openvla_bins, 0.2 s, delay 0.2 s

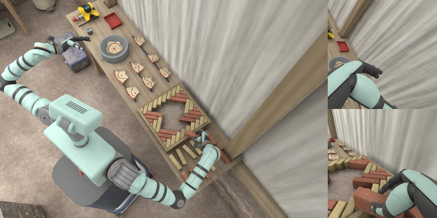R 182 154 1474, -56 5 83, 45 -82 35, 10, tips 13 24 104, 13 57 105, 6 37 53. L -391 -326 1257, 99 14 5, -6 70 -72, 81, tips 13 10 103, 18 -89 104, 3 -89 105. Base. Camera 2343, 0 -40 -92

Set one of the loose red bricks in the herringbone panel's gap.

102 107 138 127 120 109 0 128 128 128 128 128 128 128 128 128 128 128 128 128 128 128 255 128 128 128 128 128 128 128 128 128 128 128 128
